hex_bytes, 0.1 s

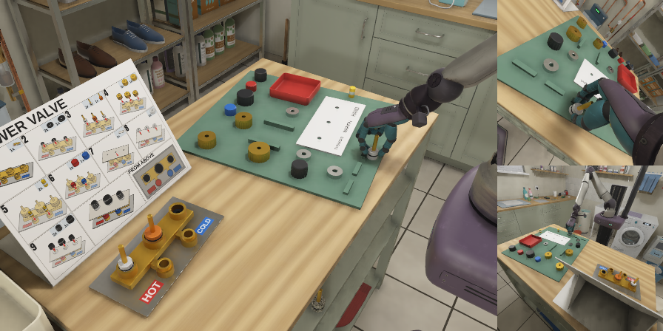R 318 682 876, 0 100 0, -90 0 43, 22, tips 15 28 125, 23 65 125, 6 65 126, -10 40 66, -21 39 59. Base. Camera 1577, 0 64 77, 100 0 0

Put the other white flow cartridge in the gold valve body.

800800800800800800F058007CA7F58007EA8017FD8347F6800800800800800800800800800
